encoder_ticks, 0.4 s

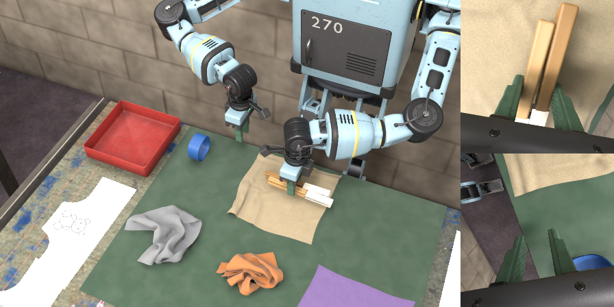R joints 78 45 -86 115 73 -86 -19, 380 -188 932, -1 1 -100, 100 -2 -1, 29. L joints 73 9 -78 75 64 -91 -27, 471 16 896, -1 1 -100, -100 0 1, 35. Torso joints 513. Base. Camera 1405 322 2158, -58 -31 -75, -44 90 -3
2933,2562,1075,3357,2878,1065,1830,29,2879,2155,1156,2907,2778,1017,1743,35,513,0,0,2048

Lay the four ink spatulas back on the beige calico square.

2932,2561,1074,3356,2878,1065,1829,29,2878,2088,1130,2836,2774,1046,1751,30,513,0,0,2048
